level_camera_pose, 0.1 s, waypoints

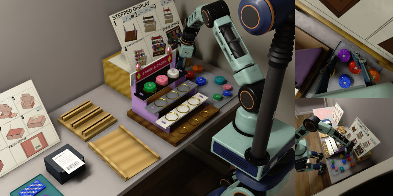R 156 1146 1718, -17 99 0, -6 -1 100, 60. Base. Camera 1206, -1 61 79, 100 1 0
R539786679483599500494499600060 B500500500

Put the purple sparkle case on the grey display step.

R539791680
